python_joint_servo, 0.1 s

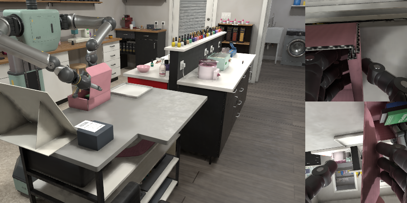R joints 88 47 -114 83 -18 43 -27, 605 -117 139, 3 85 -52, -100 8 6, 55, tips 0 -36 145, 23 34 147, 0 37 147, -23 42 146. L joints 91 20 -115 107 -64 -14 77, 479 65 31, 15 -2 -99, 14 99 0, 4, tips 0 14 144, 23 -11 147, 0 -7 145, -23 -4 144. Torso joints 745. Base. Camera 1508 -1204 588, -41 84 -36, 90 44 1
right.servo_j([1.534, 0.823, -1.994, 1.453, -0.309, 0.742, -0.479])
right.gripper.move(0.055)
right.move_thumb(0.000, -0.036, 0.145)
right.move_index(0.023, 0.034, 0.147)
right.move_middle(0.000, 0.037, 0.147)
right.move_ring(-0.023, 0.042, 0.146)
left.servo_j([1.594, 0.349, -2.001, 1.859, -1.122, -0.245, 1.338])
left.gripper.move(0.004)
left.move_thumb(0.000, 0.014, 0.144)
left.move_index(0.023, -0.011, 0.147)
left.move_middle(0.000, -0.007, 0.145)
left.move_ring(-0.023, -0.004, 0.144)
torso.move(0.745)
base.move(0.000, 0.000, 0.000)

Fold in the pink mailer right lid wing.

right.servo_j([1.521, 0.927, -1.965, 1.597, -0.277, 0.573, -0.448])
right.gripper.move(0.053)
right.move_middle(0.000, 0.034, 0.146)
right.move_ring(-0.023, 0.043, 0.147)
left.servo_j([1.579, 0.345, -2.012, 1.844, -1.109, -0.251, 1.322])
left.gripper.move(0.000)
left.move_thumb(0.000, -0.009, 0.134)
left.move_index(0.023, 0.003, 0.142)
left.move_middle(0.000, 0.002, 0.141)
left.move_ring(-0.023, 0.002, 0.141)
torso.move(0.744)
